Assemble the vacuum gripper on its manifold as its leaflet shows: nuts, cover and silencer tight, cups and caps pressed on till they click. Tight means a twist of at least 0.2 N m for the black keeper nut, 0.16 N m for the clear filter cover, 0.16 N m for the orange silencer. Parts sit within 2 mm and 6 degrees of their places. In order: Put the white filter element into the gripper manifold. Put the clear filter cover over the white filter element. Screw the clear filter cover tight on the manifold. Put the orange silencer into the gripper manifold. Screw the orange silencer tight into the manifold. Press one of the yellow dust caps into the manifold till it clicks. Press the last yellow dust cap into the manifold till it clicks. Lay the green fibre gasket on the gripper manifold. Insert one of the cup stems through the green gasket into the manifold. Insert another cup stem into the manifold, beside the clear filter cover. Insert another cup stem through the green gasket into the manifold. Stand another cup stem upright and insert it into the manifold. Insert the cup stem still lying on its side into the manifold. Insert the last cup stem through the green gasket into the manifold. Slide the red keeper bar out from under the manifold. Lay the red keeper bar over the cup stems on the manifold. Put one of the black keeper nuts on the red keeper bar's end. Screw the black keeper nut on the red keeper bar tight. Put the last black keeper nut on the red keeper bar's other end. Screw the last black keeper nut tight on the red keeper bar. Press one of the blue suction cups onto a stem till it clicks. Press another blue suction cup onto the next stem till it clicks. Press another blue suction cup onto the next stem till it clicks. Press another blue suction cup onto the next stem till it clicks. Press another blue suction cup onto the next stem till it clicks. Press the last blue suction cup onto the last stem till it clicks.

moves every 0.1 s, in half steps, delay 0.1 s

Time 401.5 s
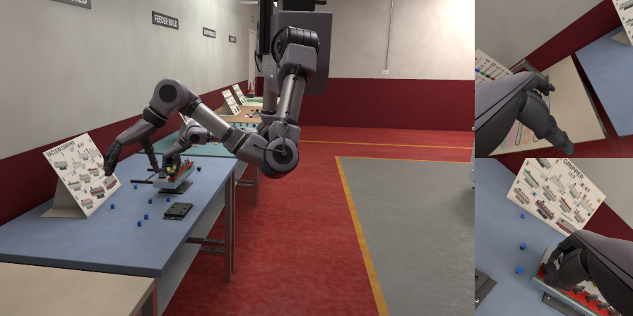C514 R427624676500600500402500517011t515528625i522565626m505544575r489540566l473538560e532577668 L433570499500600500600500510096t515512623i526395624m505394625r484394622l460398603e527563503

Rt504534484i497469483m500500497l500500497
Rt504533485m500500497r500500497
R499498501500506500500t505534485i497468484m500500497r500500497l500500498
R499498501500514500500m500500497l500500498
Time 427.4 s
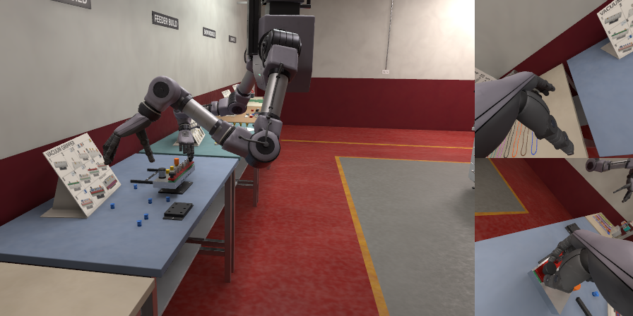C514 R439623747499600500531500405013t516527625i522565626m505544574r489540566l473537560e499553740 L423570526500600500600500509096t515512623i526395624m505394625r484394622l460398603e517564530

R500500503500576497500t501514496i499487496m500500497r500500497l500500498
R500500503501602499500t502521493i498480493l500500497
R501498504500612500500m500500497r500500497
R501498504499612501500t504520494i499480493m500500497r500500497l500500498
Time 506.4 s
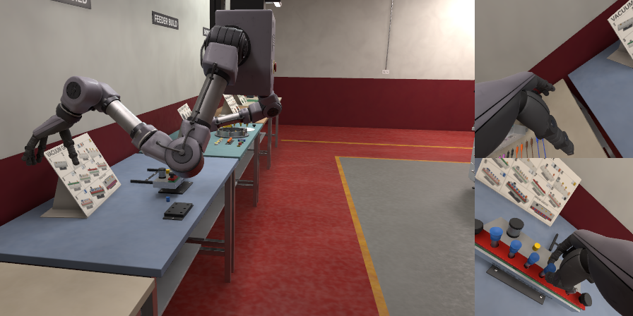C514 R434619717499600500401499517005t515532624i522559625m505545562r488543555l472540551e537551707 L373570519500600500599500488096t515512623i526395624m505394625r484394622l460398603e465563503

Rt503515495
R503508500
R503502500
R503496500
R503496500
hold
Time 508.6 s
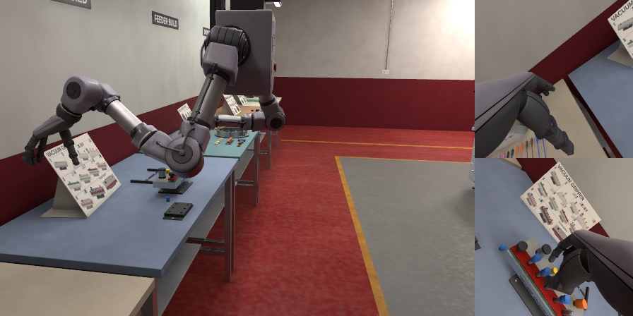C514 R433610694494599515401496485015t515526624i522568625m505544571r489541563l473537557e541563686 L373570519500600500599500488096t515512623i526395624m505394625r484394622l460398603e465563503

R500548392522458515500m500500502
R502578404521458516500r500500501
R502598418521458516500
R499604438518462516500
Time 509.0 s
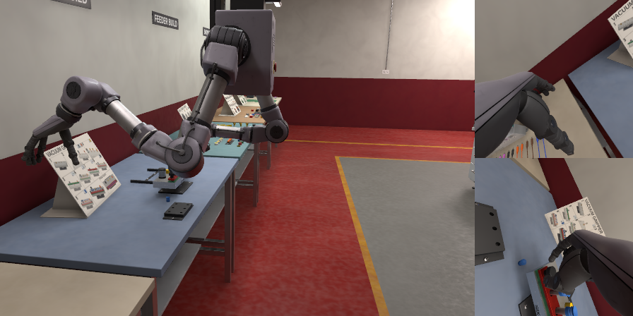C514 R433621669476593527412491453016t515525624i522568625m505544574r489540566l473538559e540570648 L373570519500600500599500488096t515512623i526395624m505394625r484394622l460398603e465563503

R494596453514468517500
R486576474510476513500
R480552494505486509500
R480530508
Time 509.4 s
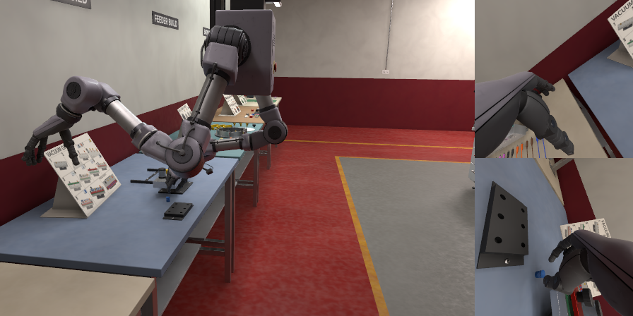C514 R430639661461587530425489435016t515525624i522568625m505544574r489540566l473538559e538570641 L373570519500600500599500488096t515512623i526395624m505394625r484394622l460398603e465563503

R486516511
R493504507
hold
R499500501500498500500
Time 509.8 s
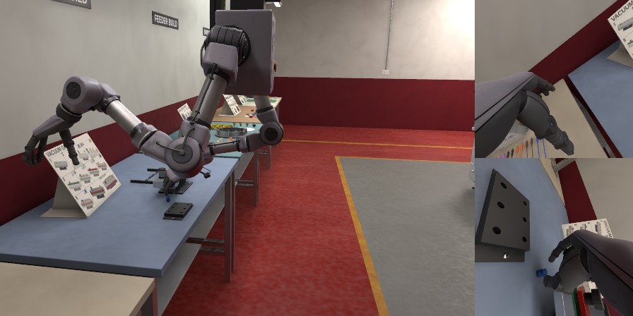C514 R427642662460587530426488434016t515525624i522568625m505544574r489540566l473538559e535572645 L373570519500600500599500488096t515512623i526395624m505394625r484394622l460398603e465563503

hold
hold
R497506500
R493514504
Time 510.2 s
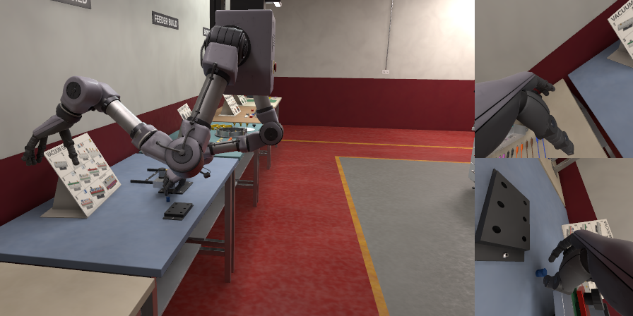C514 R427642663460587529426488433016t515525624i522568625m505544574r489540566l473538559e535572645 L373570519500600500599500488096t515512623i526395624m505394625r484394622l460398603e465563503

R488524508
R486530511t500501500i500499500
R487528510t500504500i500496500
R491518505t499508500i499493500
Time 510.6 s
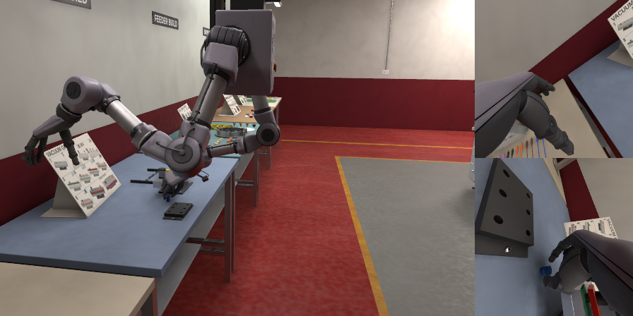C514 R425647664459587529426488433015t515526624i522567625m505544574r489540566l473538559e531573647 L373570519500600500599500488096t515512623i526395624m505394625r484394622l460398603e465563503

R497510503t500510500i499490500
Rt500503499i500497499m500500499
Rt501507498i499492497m500500497r500500498l500500498
R500500500t502513496i499487495r500500497
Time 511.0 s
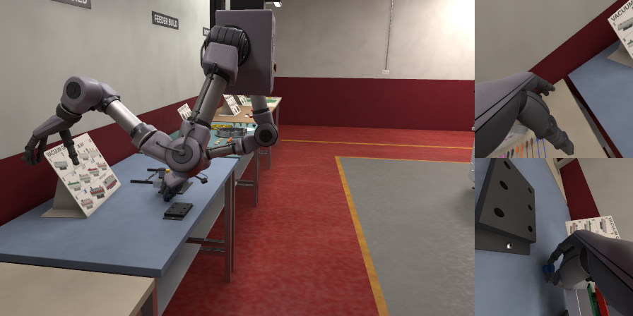C514 R424649665459587529426488433006t515532624i522561625m505544574r489540566l473538559e530574649 L373570519500600500599500488096t515512623i526395624m505394625r484394622l460398603e465563503

Rt502514496i499487495m500500497l500500497
Rt502514496m500500497r500500497
Ri499487495m500500497r500500497l500500498
R504498496t503514496m500500497l500500498
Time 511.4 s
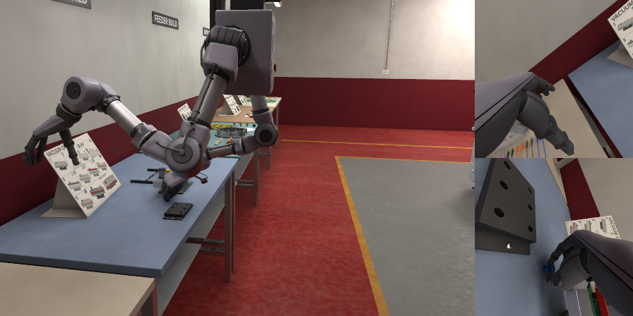C514 R424649665460587529426488433004t514533624i522560625m505544570r489540562l473538556e529574649 L373570519500600500599500488096t515512623i526395624m505394625r484394622l460398603e465563503

R512494492m500500497r500500497l500500498
R523492484
R533486480500502500500m500500497r500501497l500501498
R540476487500506500500
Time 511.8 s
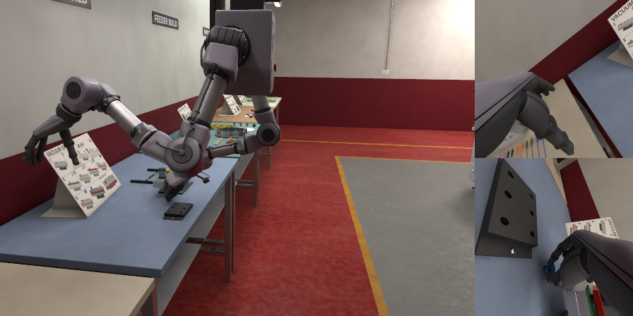C514 R427647663460587529426488433004t513533624i522560625m505544567r489540559l473538554e532573647 L373570519500600500599500488096t515512623i526395624m505394625r484394622l460398603e465563503

R542464501500510500500m500500497r500501498l500501498
R543448528500518500500
R543434551500526500500
R541422572500532500500t504514495m500501499r500501499l500501499
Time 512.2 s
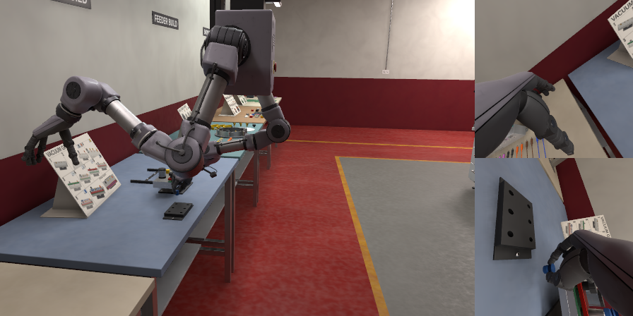C514 R436639665463587533420488441004t514533624i522560625m505544563r488541557l473539552e541569643 L373570519500600500599500488096t515512623i526395624m505394625r484394622l460398603e465563503

R540416580500536500500
R540414586501538501500
R537418589503538500500
R530430596503536500500
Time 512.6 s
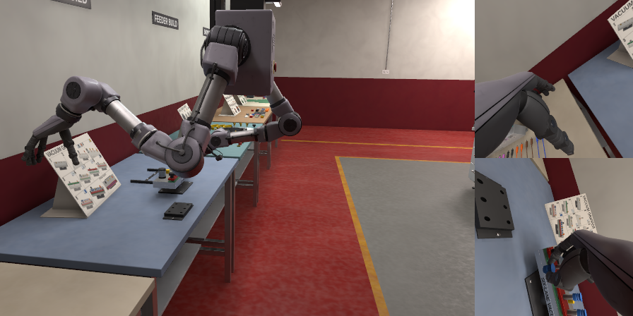C514 R445622681472587540408488462004t514533624i522560625m505545563r488542556l472540551e553563650 L373570519500600500599500488096t515512623i526395624m505394625r484394622l460398603e465563503

R520446602501538499500
R500468608501538501500
R479484611501538501500
R458494612503536500500
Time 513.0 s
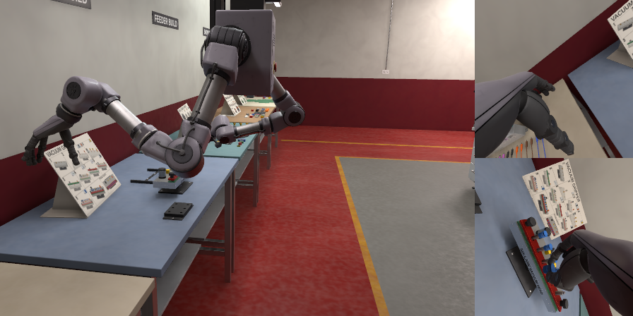C514 R448612702483587546402488487004t514533624i522560625m505545563r488542556l472540551e559556673 L373570519500600500599500488096t515512623i526395624m505394625r484394622l460398603e465563503

R444500606503534500500
R446508585503530500500
R456512564503524500500
R474516539501514499500
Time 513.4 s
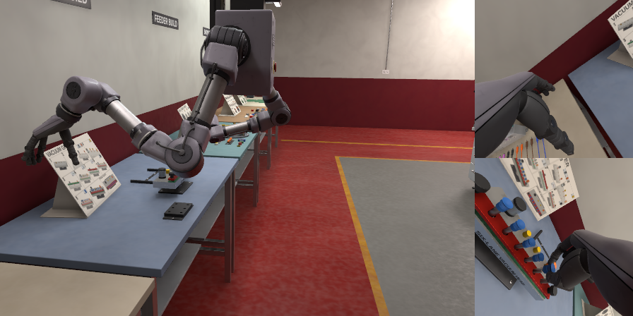C514 R438613722494587549401488509004t514534624i522560625m505545563r488542556l472540551e546558690 L373570519500600500599500488096t515512623i526395624m505394625r484394622l460398603e465563503

R488514520501506499500
R496510507
hold
hold
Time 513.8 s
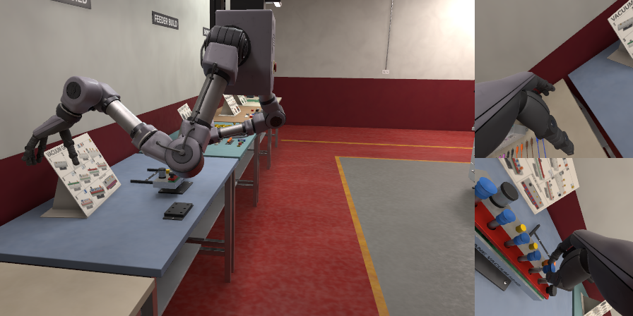C514 R436615726497587550402489514004t514534624i522560625m505545563r488542556l472540551e541561690 L373570519500600500599500488096t515512623i526395624m505394625r484394622l460398603e465563503

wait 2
R499502501
R499506501
R499508501
R500508500
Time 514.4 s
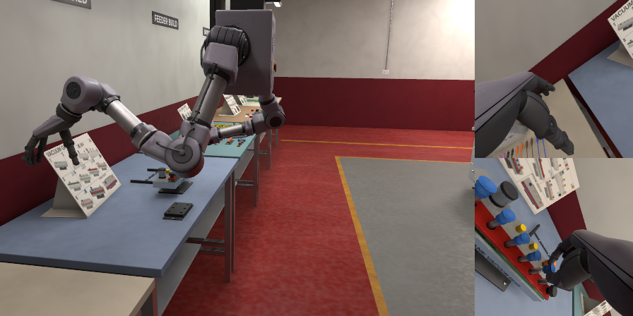C514 R436616726497587550402489513004t514534624i522560625m505545563r488542556l472540551e540561689 L373570519500600500599500488096t515512623i526395624m505394625r484394622l460398603e465563503

R500508500
R500508500
R500506500
hold
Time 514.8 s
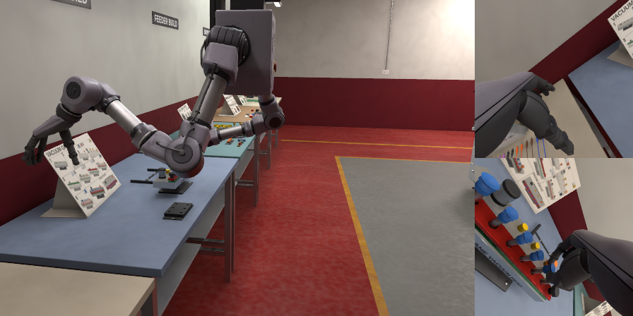C514 R436617726497587550402489514004t514533624i522560625m505545563r488542556l472540551e540562688 L373570519500600500599500488096t515512623i526395624m505394625r484394622l460398603e465563503

Rt505514496r500501500
hold
hold
R500502500
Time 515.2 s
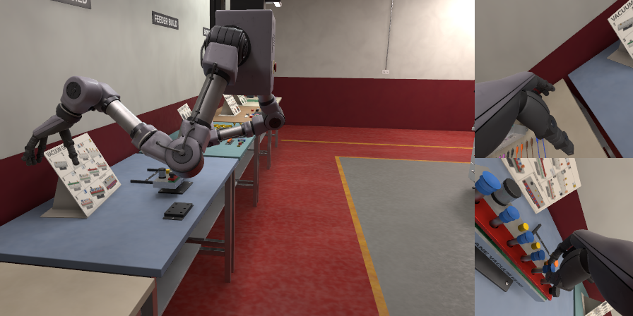C514 R436618726497587550402489514004t515533624i522560625m505545563r488543556l472540551e540562688 L373570519500600500599500488096t515512623i526395624m505394625r484394622l460398603e465563503

R500504500
R500506500
R500506500
R500508500
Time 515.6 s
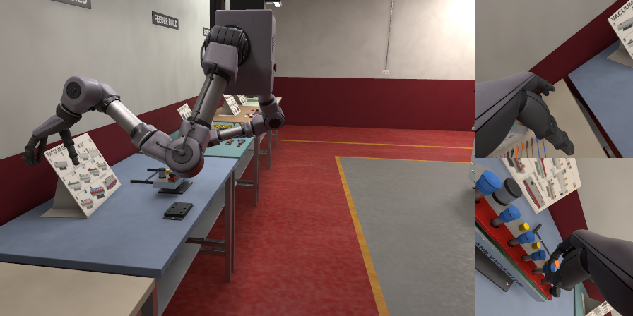C514 R436618726497587550402489513004t515533624i522560625m505545563r488543556l472540551e540562688 L373570519500600500599500488096t515512623i526395624m505394625r484394622l460398603e465563503

R500510500
hold
hold
R501500499
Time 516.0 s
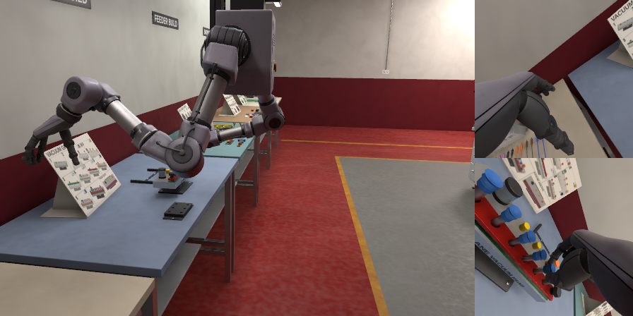C514 R436618726497586550402488513004t514533624i522559624m505545563r488543556l472540551e539563687 L373570519500600500599500488096t515512623i526395624m505394625r484394622l460398603e465563503

R500496500
R500496500
hold
hold
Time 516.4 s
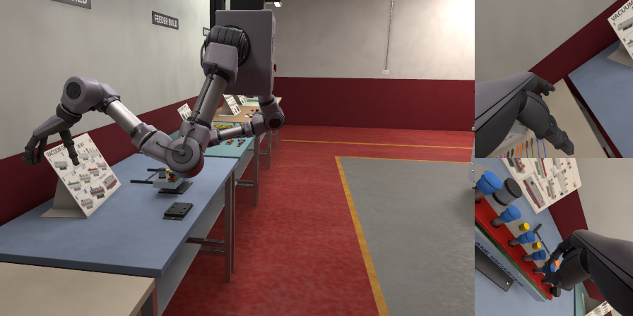C514 R436618726497587550402489514005t515533624i522560625m505545563r488543556l472540551e540562688 L373570519500600500599500488096t515512623i526395624m505394625r484394622l460398603e465564503

hold
R500498500500498500500t501508498i499494498
R500498500499496501500t499500500i500499500
R500498500500494500500t500499500i500501500
R500498500500494500500
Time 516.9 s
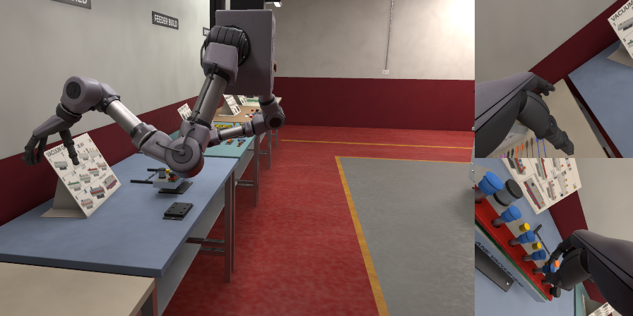C514 R436618726496587549401488512006t515532624i522561625m505545563r488543556l472540551e540562689 L373570519500600500599500488096t515512623i526395624m505394625r484394622l460398603e465563503

R500500500500494500500t501500500i500501500
R500498500500494500500t500499500i500501500
R500492497500494500500t500498500i500503500
R499484496497494500500t500499500i500501500
